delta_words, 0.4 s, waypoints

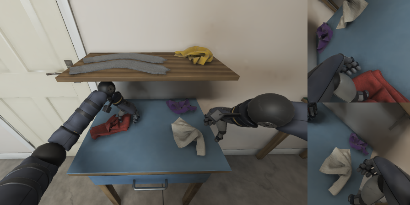R 225 367 294, 0 100 0, -9 0 100, 61, tips 15 9 125, 21 85 126, 4 85 125, -12 85 122, -28 87 109. L -144 487 456, -21 98 5, -97 -20 -10, 54, tips 15 -12 124, 21 -81 125, 4 -82 125, -12 -82 122, -28 -84 109. Base. Head 0 38. Camera 1309, 0 62 79, 100 0 0

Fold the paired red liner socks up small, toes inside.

R right 0 tipaway 0 open 1t500500500i500500500m500500500r500500500l500500500 L left 5 down 4 tipaway 0 close 15t500492500i500508500m500509500r500509500l500507500 B500500500 E504495
